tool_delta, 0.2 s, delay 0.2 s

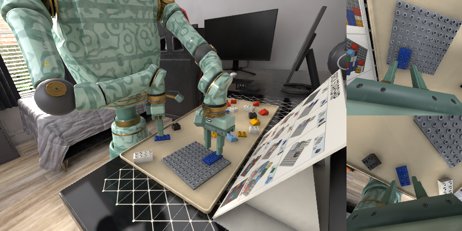R -74 326 582, 0 100 0, 7 0 -100, 41. L 106 324 442, 1 100 0, -62 1 78, 35. Base. Camera 372, -3 42 91, 100 7 0

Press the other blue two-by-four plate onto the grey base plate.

R503501523500501499460 L421536487500500471506 B500500500
